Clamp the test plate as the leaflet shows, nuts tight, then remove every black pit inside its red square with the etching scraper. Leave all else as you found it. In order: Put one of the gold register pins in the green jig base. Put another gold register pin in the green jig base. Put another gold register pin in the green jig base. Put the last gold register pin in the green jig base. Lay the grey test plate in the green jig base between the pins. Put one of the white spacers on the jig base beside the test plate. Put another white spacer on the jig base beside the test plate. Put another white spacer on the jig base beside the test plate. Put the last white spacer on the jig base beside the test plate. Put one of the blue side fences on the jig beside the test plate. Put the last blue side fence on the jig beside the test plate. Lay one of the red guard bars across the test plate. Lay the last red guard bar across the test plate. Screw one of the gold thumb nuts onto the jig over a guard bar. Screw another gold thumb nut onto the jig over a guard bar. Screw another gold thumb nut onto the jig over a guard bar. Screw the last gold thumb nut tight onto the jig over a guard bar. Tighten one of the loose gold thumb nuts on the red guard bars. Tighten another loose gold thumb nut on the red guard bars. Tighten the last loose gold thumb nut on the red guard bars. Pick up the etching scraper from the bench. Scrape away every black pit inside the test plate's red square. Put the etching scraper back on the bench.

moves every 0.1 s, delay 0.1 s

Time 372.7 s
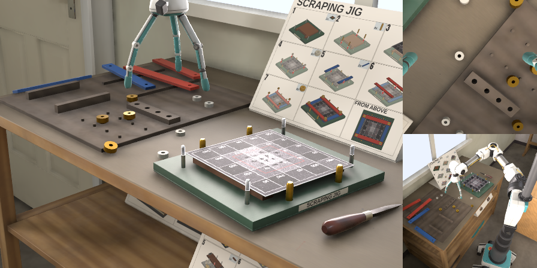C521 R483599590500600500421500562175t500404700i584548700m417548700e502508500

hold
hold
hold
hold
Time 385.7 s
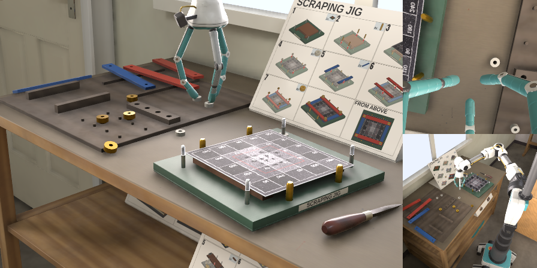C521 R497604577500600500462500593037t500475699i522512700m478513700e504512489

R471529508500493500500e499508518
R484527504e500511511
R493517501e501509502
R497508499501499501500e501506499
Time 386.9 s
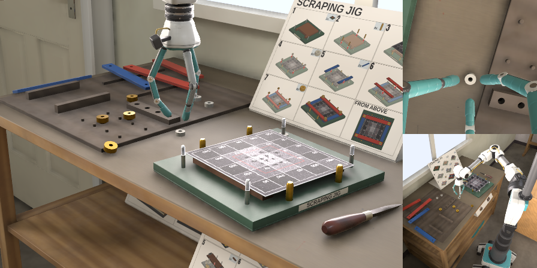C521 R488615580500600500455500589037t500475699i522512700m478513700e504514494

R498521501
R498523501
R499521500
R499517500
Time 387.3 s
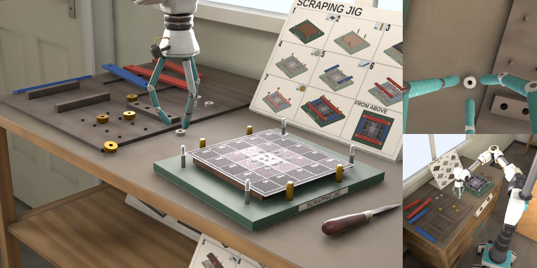C521 R487622581500600499455501589037t500475699i522512700m478513700e504517496

R499510499
hold
hold
hold
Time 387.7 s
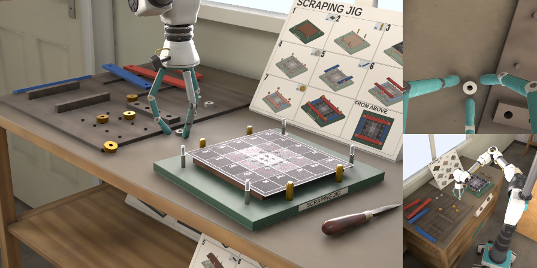C521 R487625580500600500455501589037t500475699i522512700m478513700e504519497

hold
R499499500
R499500500
Ri500501500
R499500500i500501500
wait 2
R499499500t500505500i496498500m504497500
hold
Rt500505500i496498500
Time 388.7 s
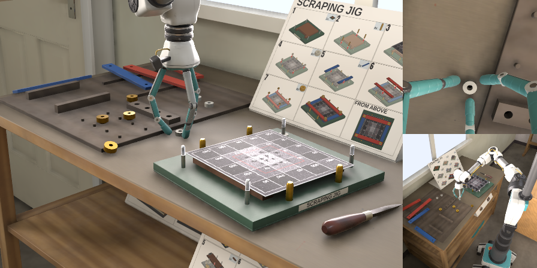C521 R488626581500600500455500589030t500479699i519511699m481511699e504519497

Rt500505500i496498500m504498500
Rt500505500i496498500m504498500
Rt500505500i496498500m504498500
Rt500505500i496498500m504498500
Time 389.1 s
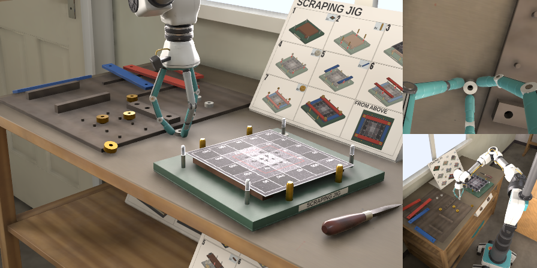C521 R488626581500600500455500589020t500485699i515509699m485509699e504519497

R499496500t500505500i496498500m504498500
R499485499t500501499i498499499m502499499
R500470499t500504498i493496497m507496497
R508454494500502500500t500509496i488492495m512493495e501483481
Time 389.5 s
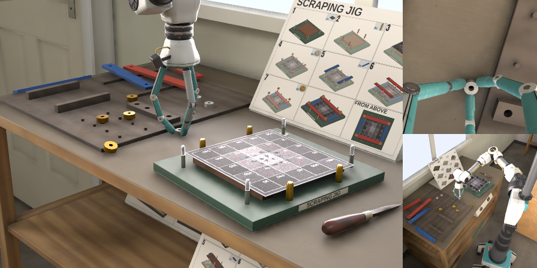C521 R488622581500600500455500589018t500486699i514508699m486508699e504518496

R518447486500504500500t500511496i486492495m513492495e501480473
R532451477500506500500e502485463
R544461469500507500500e502492456
R553473463500507500500i486491495e501499454
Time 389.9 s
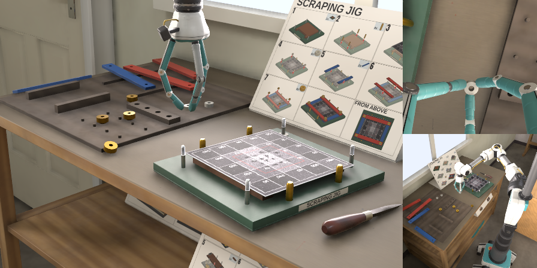C521 R496607575500600500460500592016t500488698i514508699m487507699e505512485

R557483460499507500500e500503457
R559490459499507500500e499507460
R559494459499507500500e498508463
R559496459499507499500
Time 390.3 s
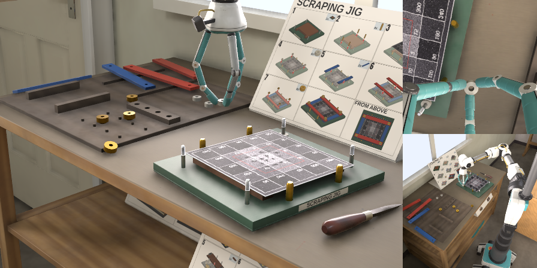C521 R516603562500600500467500595016t500488698i514508699m487507699e505514472

R559497459500507499500
R559498459500507499500
R560498459500507499500
R560499458500507499500e498504486
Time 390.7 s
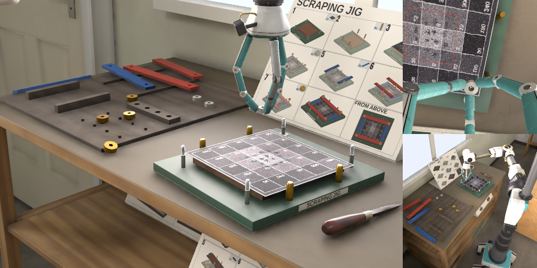C521 R535603549500600500475500597016t500488698i514508699m487507699e504517463

R560498459499507499500t500509497m513494495e498503490
R559498459499507499500e498502493
R558498459499507499500e500504499
R554500461500507499500e501503502
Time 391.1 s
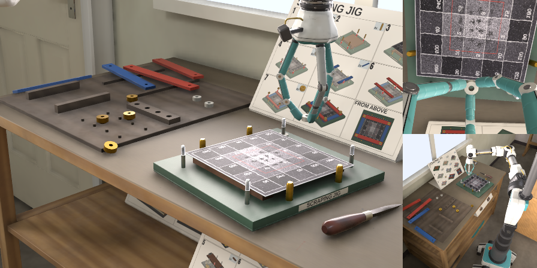C521 R555602536500600500483500598016t500488698i514508699m488508699e503518460

R548503466500506499500e502503507
R534509476500505499500e502502509
R520514486t500509498i485493494m511493496
R508513493
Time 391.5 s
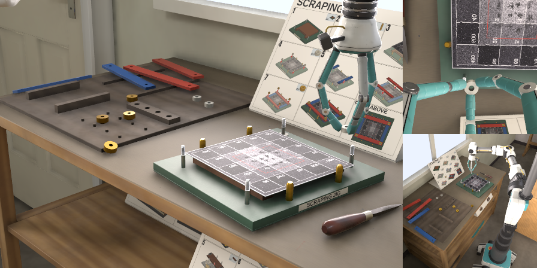C521 R568605527500600500488500599016t500488698i514508699m488508699e504518461

R501507498
hold
hold
hold
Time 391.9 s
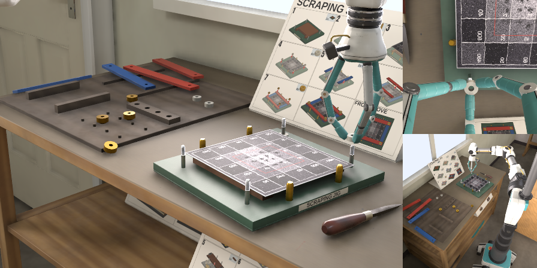C521 R569607526500600500489500599016t500488699i514508699m487507699e504519461

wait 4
R498499499
R498500498
R498502497i486491495m513494496
R498503497
R498503498
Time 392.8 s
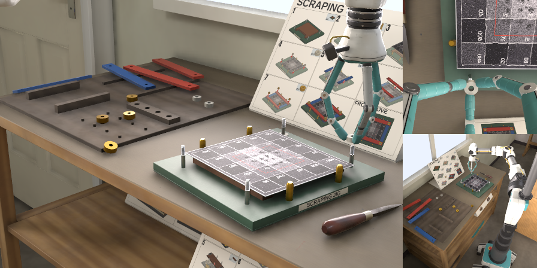C521 R569608526500600500489500599016t500488699i514508699m488507699e504519461

R498503499
R498503499
R498502499
R498501499
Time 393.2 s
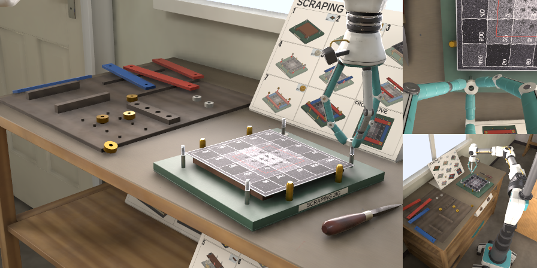C521 R569610525500600500489500599016t500488699i514508699m488508699e504520461

hold
hold
Ri484492494m512493496
R498499500
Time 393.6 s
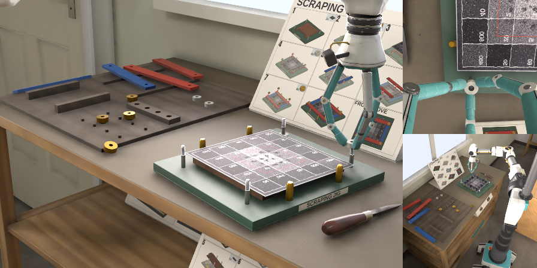C521 R569610525500600500489500599016t500488699i514508699m488508699e504520461

R498503500
R498508500
R498512499
R498514499
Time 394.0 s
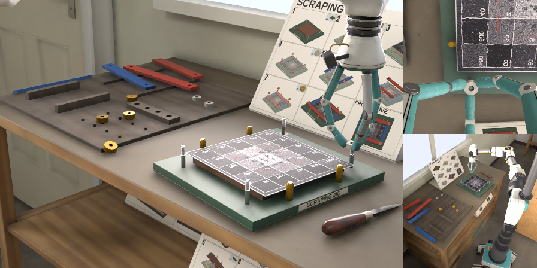C521 R569612525500600500489500599016t500488699i514508699m487507699e504520461

R498514499
R498513500
hold
R498504500
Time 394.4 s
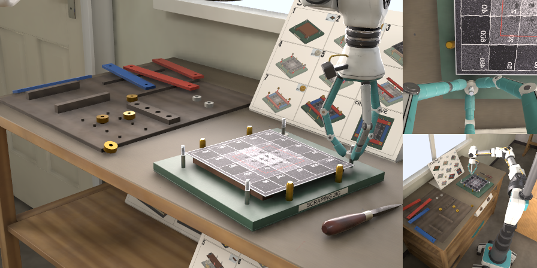C521 R569617525500600500489500599016t500488699i513508699m487507699e504522462

hold
hold
Rt500506498i489493496m510496497
Rt500502499i496498499m503499499
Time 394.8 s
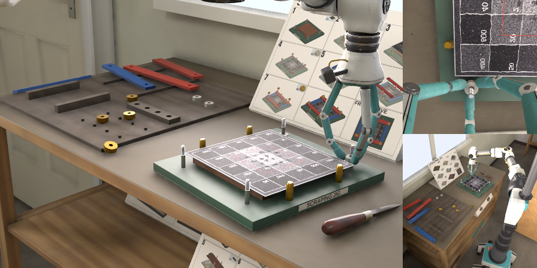C521 R569618525500600500489500599016t500488699i514508699m487507699e504522462

Rt500499500i501500500m499500500
R498496499t500499500i501501500m499500500
R498484499t500498500i501501500m499501500
R497470501t500498500i502501500m498501500
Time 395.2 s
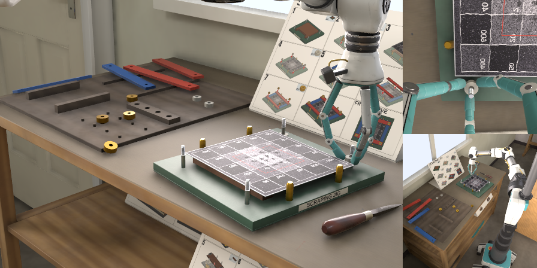C521 R569617525500600500489500599020t500486699i515510699m485508700e504522462

R490458511t500493500i505502500m495503500
R482456524t500490500i507504500m493504500e500487507
R472466540i505502500e502488516
R465479551i502501500e503489524
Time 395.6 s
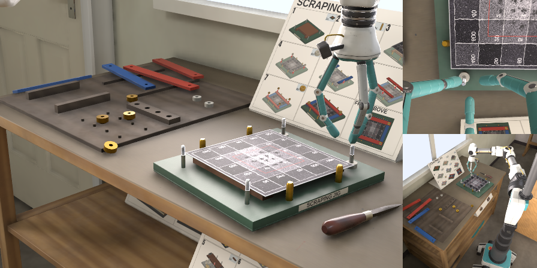C521 R565604531501600500489500599036t500476699i522513699m479512700e504518462

R460491557e504491531
R459496559e503491533
R459498559e503491538
R459498560
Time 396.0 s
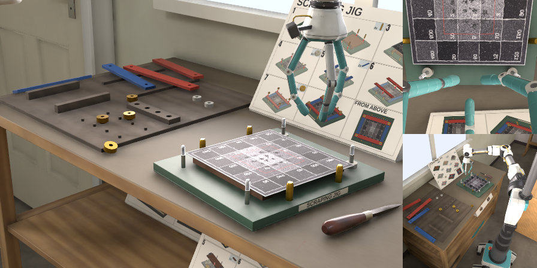C521 R553602550501600500489501599038t500475699i522513700m478512700e505515472

R458499560
R459498560
R459498560e498496547
R459498559e496495549
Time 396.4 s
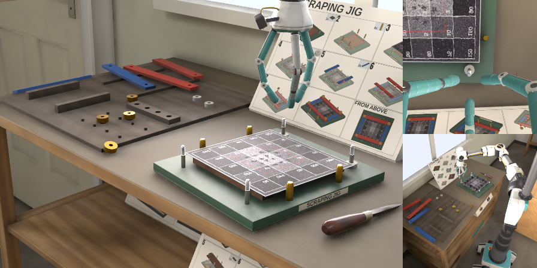C521 R540602569501600499489501599038t500475699i522513699m478512700e505513486

R459499559e493494549
R458499559
R459499559
R458498560
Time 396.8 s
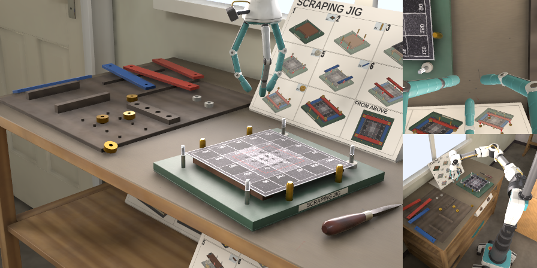C521 R527603589500600499489501599038t500475699i522513700m478512700e502511502

R459498560e483500554
R459499560
R459501560
R460505558
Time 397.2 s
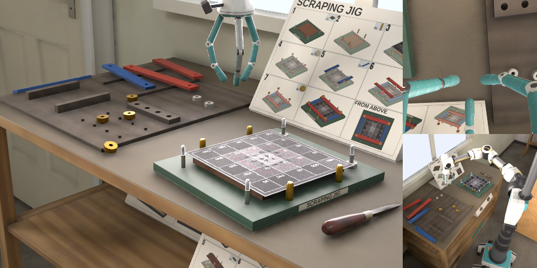C521 R515603608500600499489501599038t500475699i522513699m478512700e496511520

R464513551e475513550
R471520541e477515542
R480524527
R489524514
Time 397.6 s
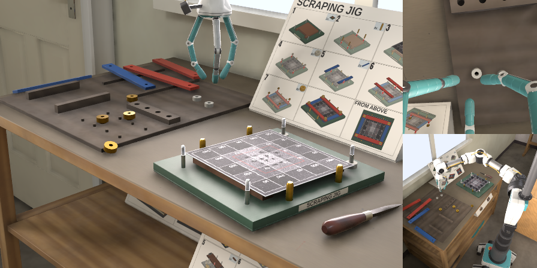C521 R505608623500600499489501599038t500475699i522513699m478512700e489515535

R495517505
hold
hold
hold
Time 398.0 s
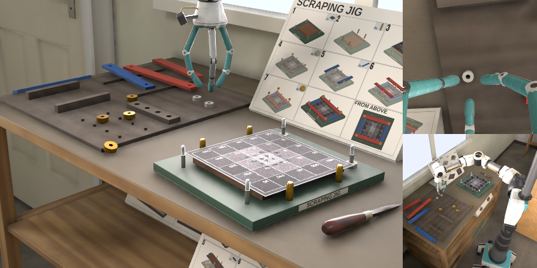C521 R504613625500600500489500599038t500475699i522513699m478512700e488517536

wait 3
R499499499
hold
hold
R498506497
R498514495
R498521495
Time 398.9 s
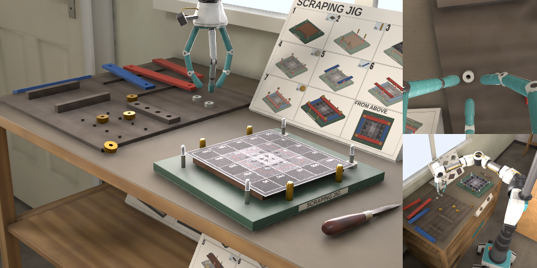C521 R504614624500600500489500599038t500475699i522513700m478512700e488518536

R499523496
R498520498
R498516499501500500500
R498510500
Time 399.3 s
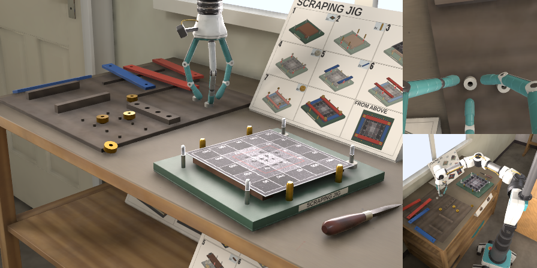C521 R504621623500600499489501599038t500475699i522513700m478512700e488522536

hold
hold
hold
hold
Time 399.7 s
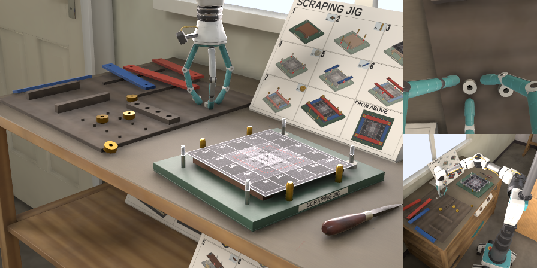C521 R504623624500600501489499599037t500475699i522513699m478512700e489523536

hold
R499499499t500504500i496498500m505498500
R499498499
Rt500504500i496498500
Rt500504500i496498500m505497500
Rt500504500i496498500m505497500
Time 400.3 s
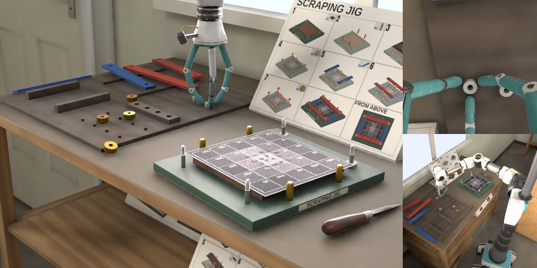C521 R504623623500600500489500599027t500480699i517510699m483510700e489523536

Rt500504500i496497500
Rt500504500i496497500m505497500
R498496499t500504500i496497500m505497500
R498484499t500501500i499499499m502499499e499491501
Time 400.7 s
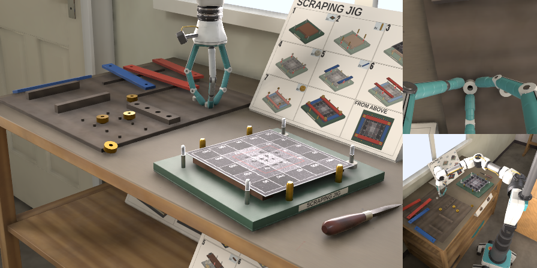C521 R504623623500600500489500599018t500484700i514508700m487508700e489523536

R498470497500499500500t500504498i493496497m506496497
R500454487500495500500t500508497i488493495m511493495
R501449472500490500500t500511496i485492494m514492494
R504455454500487500500t500510497i486492495
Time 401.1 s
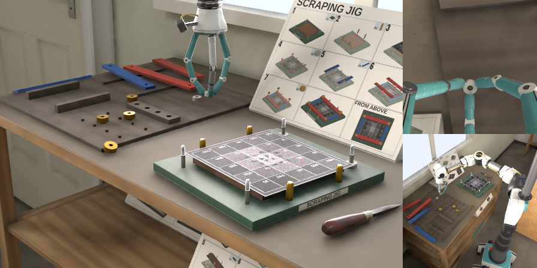C521 R504612620500600501485499599016t500485699i513508699m488506699e491516531

R505466440499485500500e526478441
R506479432499485500500m513494495e525484434
R505487428499484500500e523492432
R505494427499484501500e520499428
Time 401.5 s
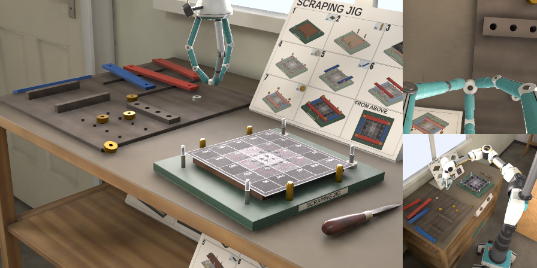C521 R507603600501600501468499595016t500486698i513508699m488506699e500509510

R505496426499484501500e516503428
R506499426499485501500e512507428
R506499426499485500500e507508428
R506499426499485500500
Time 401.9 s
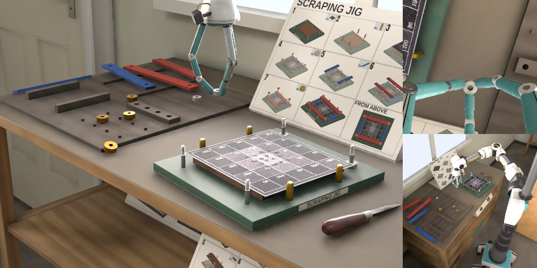C521 R509603576500600501452499588016t500486698i513508699m488506699e505511486

R505499426499484500500i486491494m514495495
R505499426499484500500
R505499426499484500500
R505499427499485500500
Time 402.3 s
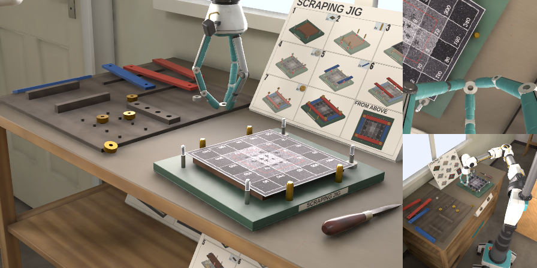C521 R511603553500600501437500578016t500486698i513507699m489507699e503517461

R506499427499485500500
R506499427499485500500
R506499426500485500500
R505499426500485500500
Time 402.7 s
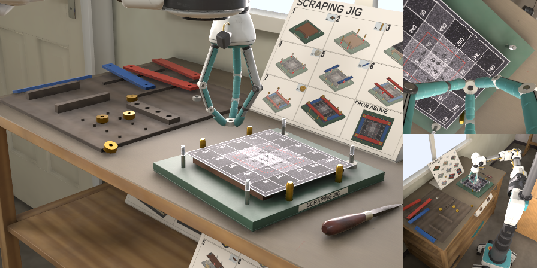C521 R514603529500600501425500566016t500486698i513507699m489507699e496527438

R505499426499485500500
R506499426499484500500
R506499427499484500500e456532451
R505501432499485500500
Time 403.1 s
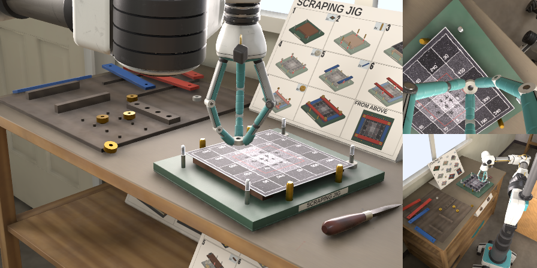C521 R516603505500600501415499552016t500486698i513507699m489507699e483537419

R504504441499487500500
R502511458499491500500
R501516475499494500500
R500513489
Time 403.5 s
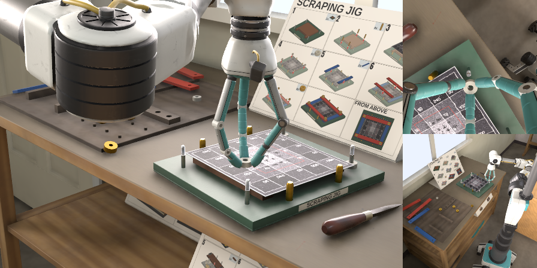C521 R517606489499600501409499542016t500486698i513507699m489507699e472543409

hold
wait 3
R499499501
hold
R501501501
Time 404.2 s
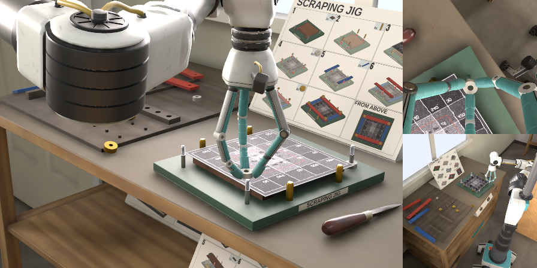C521 R518608488500600500409500540016t500486698i513507699m489507699e471543409

R502503501
R502504501
R500503500e500503501
R499503500
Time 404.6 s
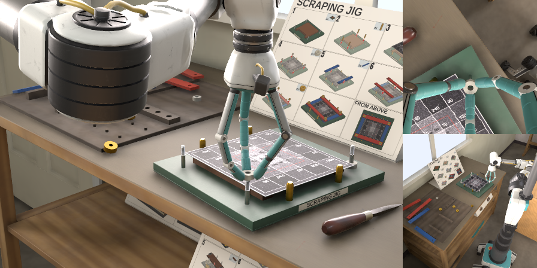C521 R518609488500600500409499541016t500486698i513507699m489507699e472542409

R499503500
hold
hold
hold
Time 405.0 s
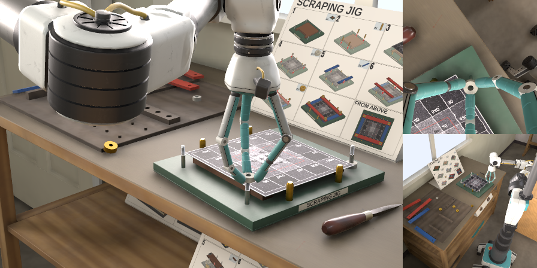C521 R519610488500600500409500541016t500486698i514507699m489507699e472543409

R498499500i485493495m512494496
R498497500
hold
R498497500
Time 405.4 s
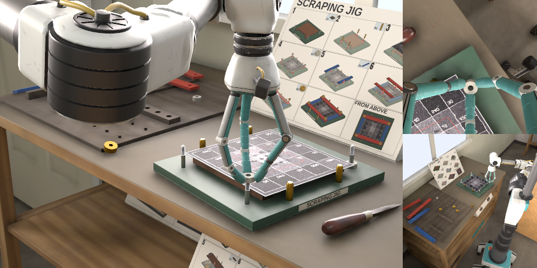C521 R518610488500600500409500541016t500486698i513508699m488507699e472543409

R498499500t501508497i485491494m514494495
R498501500
R498502500
R499503500
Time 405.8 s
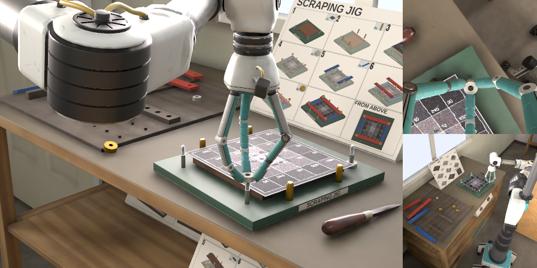C521 R518610488500600500409500541016t500486698i513508699m488507699e472543409

hold
hold
hold
R498499500
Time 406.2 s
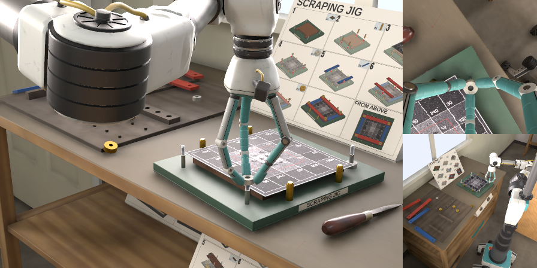C521 R518611488500600500409500541016t500486698i513508699m488507699e472543409

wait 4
R499499501
hold
hold
hold
R499503500
R499508500
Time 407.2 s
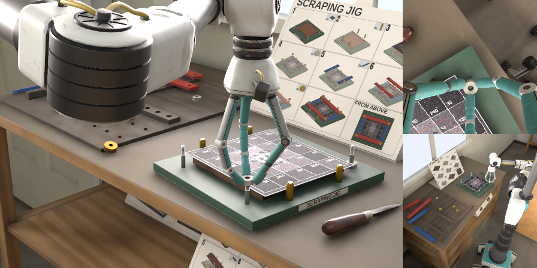C521 R518611488500600500409500541016t500486698i513508699m488507699e472543409

R499513500
R499514500e499503500
R499514500500500499500
R498513500t501507498m513495495
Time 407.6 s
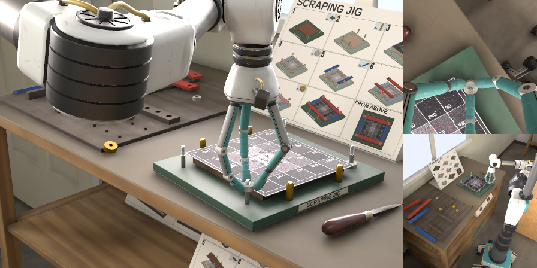C521 R518615488500600500409500541016t500486698i513508699m488507699e472543409

R499509500
hold
hold
hold
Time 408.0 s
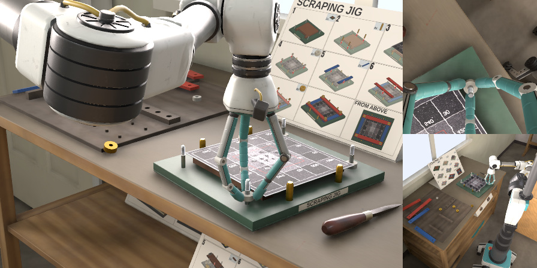C521 R518619488500600500409500541016t500486698i513508699m489507699e471543409

hold
Rt500504499i492496497m506498498
Rt500501500i500500501m501500500
Rt500499500i501500500m499500500
R499497500t500498500i501500500m499501500
